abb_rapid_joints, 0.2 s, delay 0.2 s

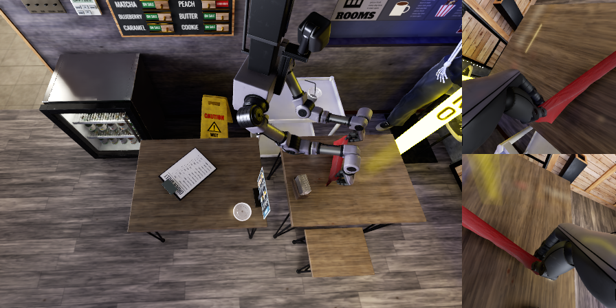R joints 40 -15 70 -11 -97 4, 598 -139 895, -40 2 -92, 91 4 -40, 0, tips 14 37 124, 21 50 126, 5 52 126, -11 47 122, -28 48 110. L joints 40 -15 69 -12 -97 4, 597 136 895, -41 -1 -91, -91 4 41, 0, tips 14 -37 125, 21 -51 126, 5 -52 126, -11 -47 122, -28 -48 109. Torso joints 450. Base. Camera 215 -866 2200, -17 41 -90, 91 41 2
T_ROB_R: MoveAbsJ [40.0,-14.9,69.6,-11.2,-96.8,4.0], vmax, fine, tool0;
T_ROB_R: g_MoveTo 0.0;
T_ROB_R: Set_thumb [14.4,36.6,123.9];
T_ROB_R: Set_index [20.7,50.4,125.6];
T_ROB_R: Set_middle [5.0,51.5,125.7];
T_ROB_R: Set_ring [-10.8,47.2,122.0];
T_ROB_R: Set_little [-28.3,48.4,109.5];
T_ROB_L: MoveAbsJ [40.1,-15.4,69.2,-11.9,-96.8,4.2], vmax, fine, tool0;
T_ROB_L: g_MoveTo 0.0;
T_ROB_L: Set_thumb [14.5,-36.6,124.9];
T_ROB_L: Set_index [20.7,-50.9,125.7];
T_ROB_L: Set_middle [5.0,-51.7,125.8];
T_ROB_L: Set_ring [-10.7,-47.0,121.9];
T_ROB_L: Set_little [-28.2,-47.9,109.5];
Set_torso [450.3];
Set_base [0.0,0.0,0.0];

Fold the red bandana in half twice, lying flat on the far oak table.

T_ROB_R: Set_thumb [18.4,64.2,111.9];
T_ROB_R: Set_index [19.6,32.7,117.4];
T_ROB_R: Set_middle [5.0,42.6,120.9];
T_ROB_R: Set_ring [-10.3,47.7,121.9];
T_ROB_R: Set_little [-28.5,48.6,109.5];
T_ROB_L: Set_thumb [18.5,-67.6,111.1];
T_ROB_L: Set_index [19.6,-33.7,118.4];
T_ROB_L: Set_middle [5.0,-43.9,121.6];
T_ROB_L: Set_ring [-11.2,-47.4,121.7];
T_ROB_L: Set_little [-28.7,-47.8,109.5];
Set_base [-0.1,0.0,0.0];
